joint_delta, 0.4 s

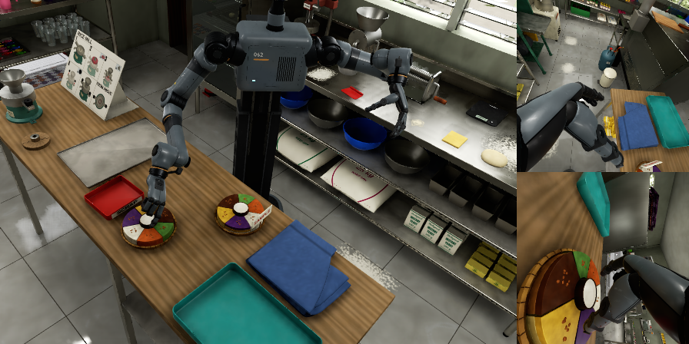R joints -2 38 -6 96 5 -42 -4, 581 -483 81, 24 -53 -81, 96 27 11, 61, tips 17 -7 123, 28 96 125, 6 44 74, -13 40 66. L joints 3 75 24 133 78 -83 111, 513 305 430, 32 -70 -64, -61 -67 42, 96, tips 17 13 122, 29 -106 123, 6 -107 125, -18 -107 121. Torso joints 801. Base. Camera 1587 -309 1188, -73 15 -67, 12 99 9

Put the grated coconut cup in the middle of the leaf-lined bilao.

R429542545641541427500498t500502500i500500500m500500500r500500500 L499499502501500499500500 B500500500
